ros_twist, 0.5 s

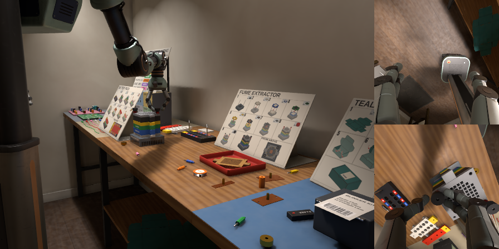R 572 -286 178, 0 0 -100, -15 99 0, 27, tips 0 -23 145, 12 22 147, -12 21 146. L 367 309 222, 0 0 -100, 0 -100 0, 126, tips 0 75 145, 12 -74 147, -12 -74 147. Base. Camera -797 -615 350, 97 13 -18, 14 -99 0

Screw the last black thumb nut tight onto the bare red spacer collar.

right_twist: {linear: {x: 0.002, y: 0.002, z: 0.000}, angular: {x: 0.00, y: 0.01, z: 2.03}}
right_gripper: {position: 0.027}
right_thumb: {thumb_x: 0.000, thumb_y: 0.000, thumb_z: 0.000}
right_index: {index_x: 0.000, index_y: 0.000, index_z: 0.000}
right_middle: {middle_x: 0.000, middle_y: 0.000, middle_z: 0.000}
left_twist: {linear: {x: 0.000, y: 0.000, z: 0.000}, angular: {x: 0.00, y: 0.00, z: 0.00}}
left_gripper: {position: 0.126}
left_thumb: {thumb_x: 0.000, thumb_y: 0.000, thumb_z: 0.000}
left_index: {index_x: 0.000, index_y: 0.000, index_z: 0.000}
left_middle: {middle_x: 0.000, middle_y: 0.000, middle_z: 0.000}
cmd_vel: {linear: {x: 0.000, y: 0.000}, angular: {z: 0.000}}
